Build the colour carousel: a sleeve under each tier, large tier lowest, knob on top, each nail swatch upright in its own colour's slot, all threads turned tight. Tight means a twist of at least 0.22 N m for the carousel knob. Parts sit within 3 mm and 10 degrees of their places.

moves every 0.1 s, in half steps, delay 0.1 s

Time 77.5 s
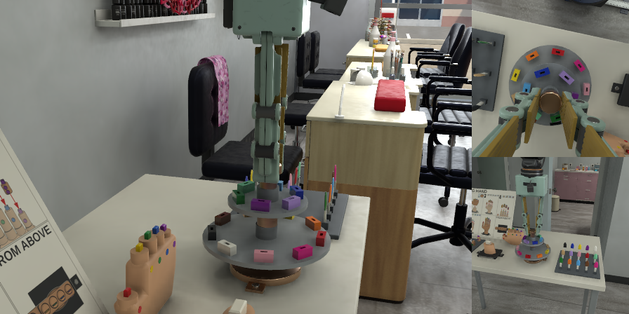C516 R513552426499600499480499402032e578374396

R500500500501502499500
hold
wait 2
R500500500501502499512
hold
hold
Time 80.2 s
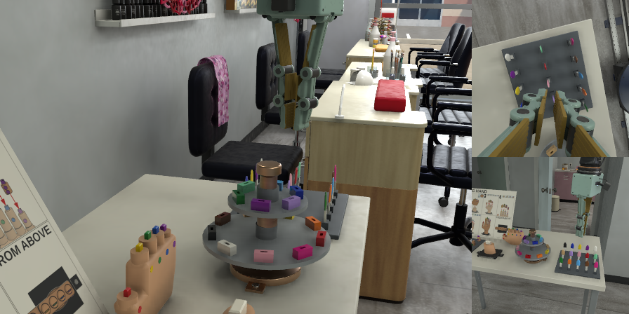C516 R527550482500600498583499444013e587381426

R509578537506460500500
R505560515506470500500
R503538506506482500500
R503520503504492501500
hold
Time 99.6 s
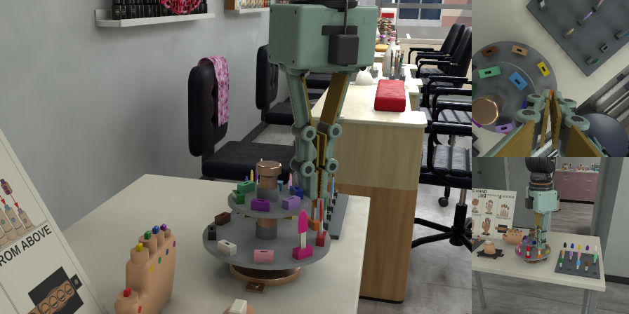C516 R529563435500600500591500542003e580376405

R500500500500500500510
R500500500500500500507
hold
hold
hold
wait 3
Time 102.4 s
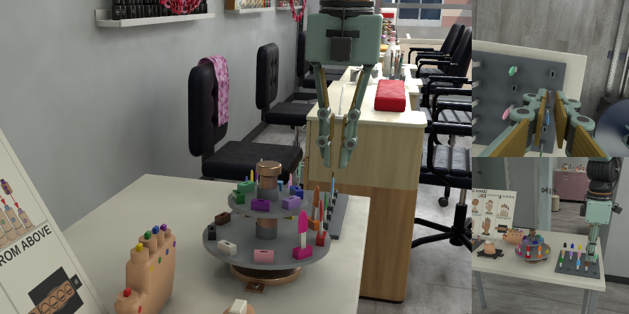C516 R546567486500600500596500474013e590385436

R500534500
R500540500
R499526501
R500508500500500500487
R500502500
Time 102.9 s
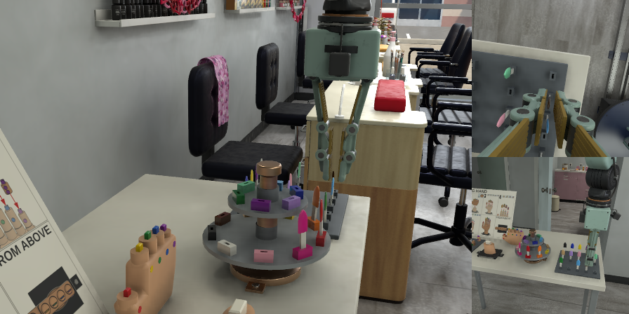C516 R546573486500600500597500474013e587388440

hold
hold
hold
hold
R500482500500498500500
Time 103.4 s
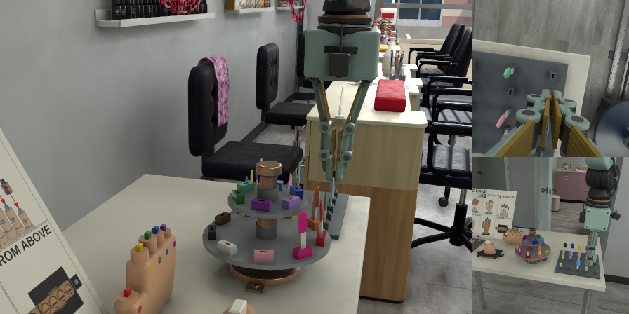C516 R546573486500600500597500474003e587388440

R500454500500492500500
R498428496500474500500
R493422493500448500500
R481430482499430499500
R468444467499422499500
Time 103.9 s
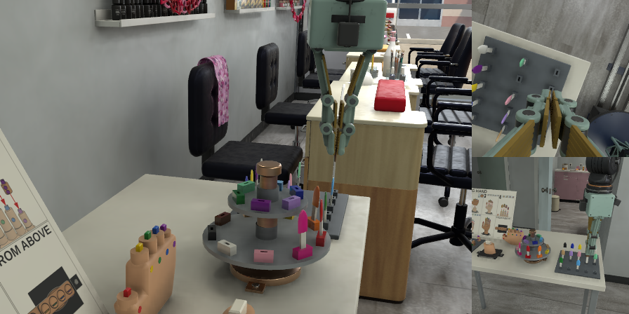C516 R545559485499600501600501500003e593381433

R455466454499422499500
R448486447500420500500
R444500443499420499500
R443502440497422500500
R444504443499422501500
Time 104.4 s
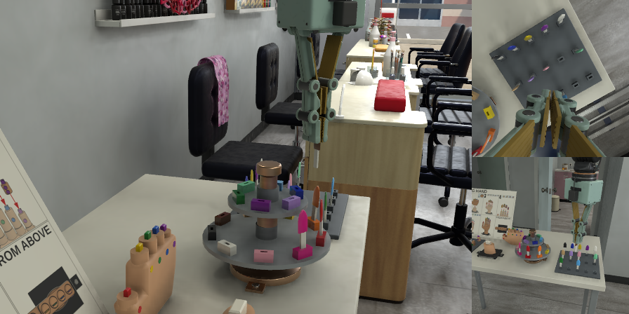C516 R533553473501600501576499565003e589378423

R445504445499422501500
R445504442497422503500
R445502442497424503500
R445502442497422503500
R445502442499422501500
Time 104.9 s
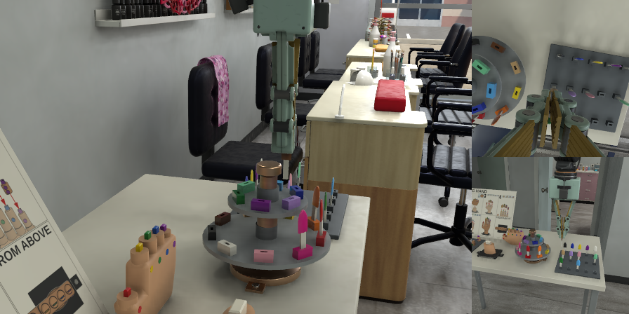C516 R519553458501600501516499599003e581379415

R445504442499422501500
R443502443499422501500
R443502443499422501500
R446502443497424500500
R451504447497430500500
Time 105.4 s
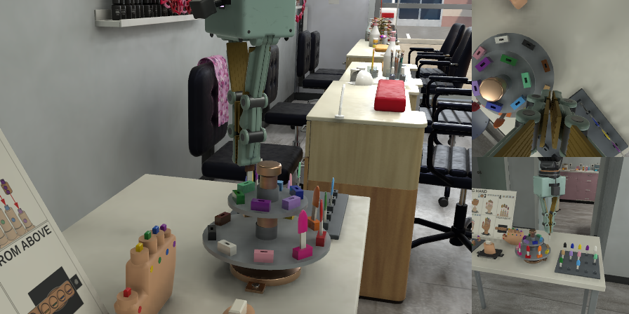C516 R504554444501600501448499585003e573381406

R458508457497440503500
R472510471497458503500
R487512488497478503500
R497510497497492503500
R501506501499498501500
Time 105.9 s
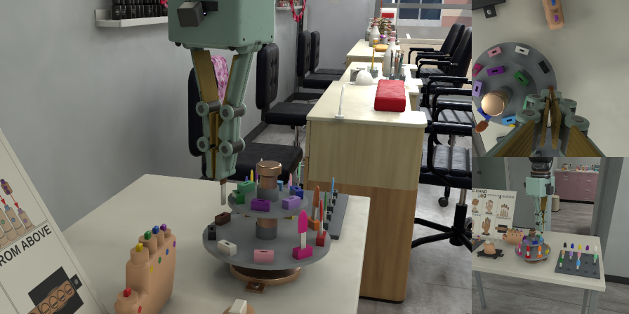C516 R496556435501600500419500558003e567383402

hold
hold
R500500500
R500504500
R499510499
R499516499
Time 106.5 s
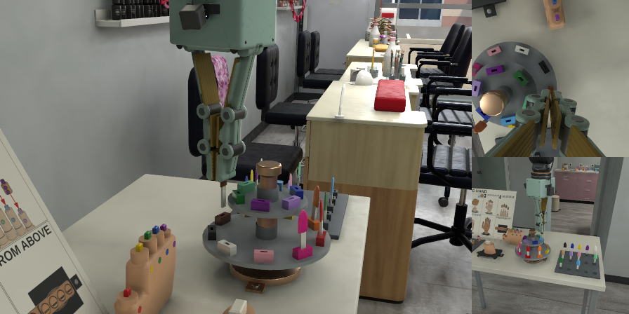C516 R497557436500600500418500558003e567383402

R500518500
R500520500
R500520500
R500516500
R500508500
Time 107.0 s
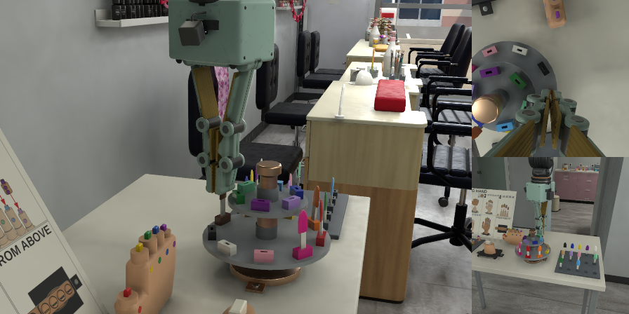C516 R496562435500600500418500558003e564386404

hold
hold
R500498500500500500510
R500498500500500500507
R500500500
hold
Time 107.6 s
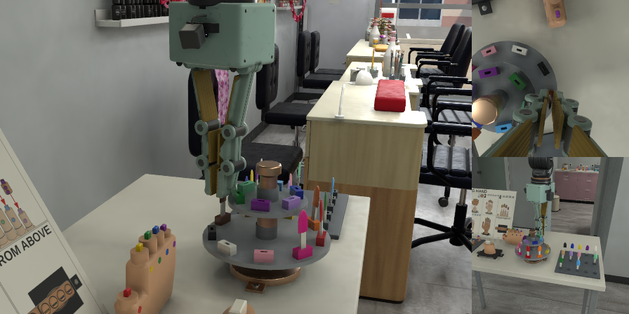C516 R496562435500600500419500558014e563386404

R501496501500498500500
R501472501500496500500
R504446507500494500500
R509440528500486500500
R514460555500480500500
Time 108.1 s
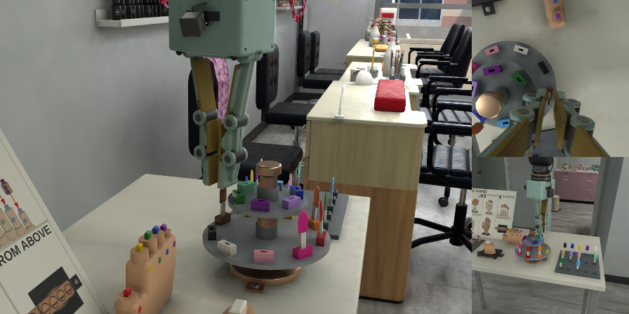C516 R497557436500600500417500556013e567383403

R517498577499476499500
R522528587499476499500
R523548591501476499500
R523548589503476500500
R519544570503480500500
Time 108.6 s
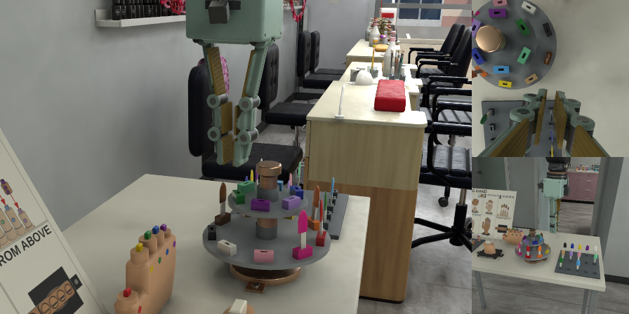C516 R501557454500600499408501539013e569386413

R511544552503484500500
R506534525503490500500
R502520510504494501500
R500510500
hold
